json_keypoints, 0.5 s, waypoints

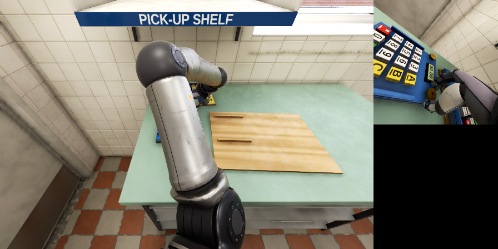R 269 -560 40, 0 0 -100, 99 -14 0, 32, tips 12 17 104, 20 62 105, 5 61 105, -8 34 55. Base. Head -67 45. Camera 82 -77 459, 28 -65 -70, -92 -39 0
{"arm": {"points": [269.2, -559.3, 160.3, 243.2, -555.9, 40.3, 294.8, -563.2, 40.2], "thumb": [12.3, 17.0, 104.1], "index": [20.4, 62.0, 105.3], "middle": [5.3, 61.5, 104.7], "ring": [-8.2, 33.6, 55.5]}, "base": [0.0, 0.0, 0.000], "head": [-1.168, 0.778]}

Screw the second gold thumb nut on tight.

{"arm": {"points": [267.4, -559.3, 160.4, 243.9, -570.8, 40.4, 291.1, -548.2, 40.4], "thumb": [12.5, 17.6, 104.1], "index": [20.4, 62.1, 105.3], "middle": [5.3, 61.5, 104.6], "ring": [-8.2, 33.6, 55.6]}, "base": [-0.1, 0.0, 0.000]}
